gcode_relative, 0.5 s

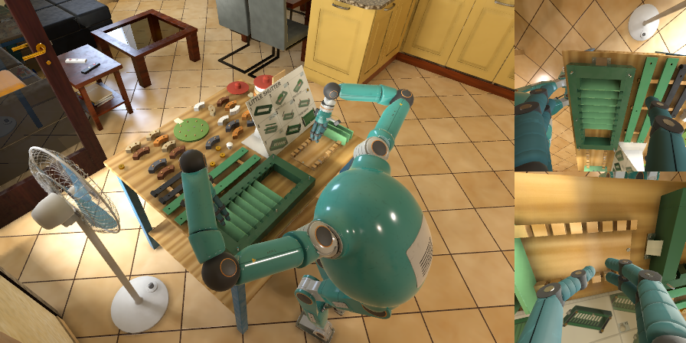R 366 -350 100, 3 22 -97, 10 97 22, 14, tips 0 -16 145, 12 15 147, -12 15 147. L 437 315 244, -2 -10 -99, 99 -11 -1, 126, tips 0 75 145, 12 -74 147, -12 -74 147. Base. Camera -60 744 1122, 39 -55 -74, -82 -57 0

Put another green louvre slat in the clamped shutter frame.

T1 G91 G1 X-11.5 Y-103.9 Z-4.6 A-10.6 B1.1 C0.0 S13.6
